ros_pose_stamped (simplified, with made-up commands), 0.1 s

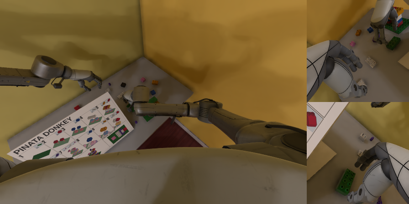R 485 122 62, 0 -1 -100, 70 71 -1, 62, tips 12 12 134, 25 90 136, 7 90 135, -11 44 71. L 557 329 169, 0 0 -100, -44 90 0, 42, tips 14 -22 134, 26 -80 135, 7 -80 135, -11 -43 71. Base. Camera 122 -2 712, 49 -4 -87, -7 -100 0
right_pose: {position: {x: 0.4854, y: 0.1220, z: 0.0621}, orientation: {x: -0.378, y: -0.926, z: 0.003, w: 0.000}}
right_gripper: {position: 0.0623}
right_thumb: {thumb_x: 0.0122, thumb_y: 0.0118, thumb_z: 0.1340}
right_index: {index_x: 0.0253, index_y: 0.0902, index_z: 0.1357}
right_middle: {middle_x: 0.0067, middle_y: 0.0904, middle_z: 0.1355}
right_ring: {ring_x: -0.0107, ring_y: 0.0437, ring_z: 0.0709}
left_pose: {position: {x: 0.5568, y: 0.3295, z: 0.1689}, orientation: {x: -0.228, y: 0.974, z: -0.001, w: 0.002}}
left_gripper: {position: 0.0419}
left_thumb: {thumb_x: 0.0138, thumb_y: -0.0217, thumb_z: 0.1340}
left_index: {index_x: 0.0258, index_y: -0.0796, index_z: 0.1351}
left_middle: {middle_x: 0.0068, middle_y: -0.0802, middle_z: 0.1349}
left_ring: {ring_x: -0.0106, ring_y: -0.0432, ring_z: 0.0713}
base: {forward: 0.0000, left: 0.0000, turn_left: 0.000}

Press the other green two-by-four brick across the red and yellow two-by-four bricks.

right_pose: {position: {x: 0.4857, y: 0.1265, z: 0.0530}, orientation: {x: -0.378, y: -0.926, z: 0.002, w: 0.000}}
right_gripper: {position: 0.0747}
right_thumb: {thumb_x: 0.0113, thumb_y: 0.0057, thumb_z: 0.1340}
right_index: {index_x: 0.0253, index_y: 0.0961, index_z: 0.1357}
right_middle: {middle_x: 0.0067, middle_y: 0.0965, middle_z: 0.1355}
right_ring: {ring_x: -0.0107, ring_y: 0.0440, ring_z: 0.0701}
left_pose: {position: {x: 0.5567, y: 0.3292, z: 0.1690}, orientation: {x: -0.228, y: 0.974, z: -0.001, w: 0.002}}
left_gripper: {position: 0.0423}
left_thumb: {thumb_x: 0.0135, thumb_y: -0.0213, thumb_z: 0.1342}
left_index: {index_x: 0.0257, index_y: -0.0800, index_z: 0.1351}
left_middle: {middle_x: 0.0068, middle_y: -0.0805, middle_z: 0.1348}
left_ring: {ring_x: -0.0106, ring_y: -0.0432, ring_z: 0.0714}
base: {forward: 0.0000, left: -0.0001, turn_left: -0.001}
